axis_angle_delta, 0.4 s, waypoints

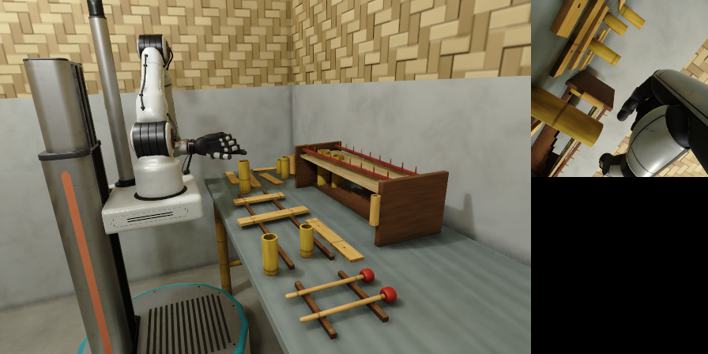R 366 202 162, 49 -87 -4, 87 49 1, 40, tips 21 24 176, 21 109 178, 9 62 105, -14 57 94, -31 56 84. Base. Camera 111 -1031 434, 28 91 -29, 95 -31 -4

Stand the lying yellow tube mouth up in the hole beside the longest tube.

position: 0.3 -0.4 1.2; rotation: 0.77 -0.21 -0.60 24.5; gripper: 4.0; thumb: 0.0 0.0 0.0; index: 0.0 0.0 0.0; middle: 0.0 0.0 0.0; ring: 0.0 0.0 0.0; little: 0.0 0.0 0.0
base: 0.0 0.0 0.0
